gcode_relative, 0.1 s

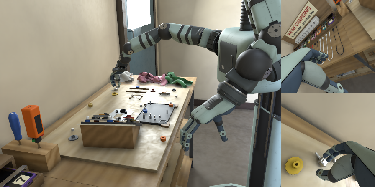R 574 -562 55, -2 4 -100, 59 -80 -4, 29, tips 12 18 105, 20 60 106, 5 60 105, -8 33 55. L 369 409 214, -1 -1 -100, -100 -1 1, 81, tips 13 10 103, 18 -89 104, 3 -89 105, -11 -90 102. Base. Camera 557 897 527, -8 -93 -35, -99 11 -6

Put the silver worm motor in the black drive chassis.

T1 G91 G1 X2.3 Y-6.5 Z-2.1 A0.0 B-0.1 C-1.6 S29.5
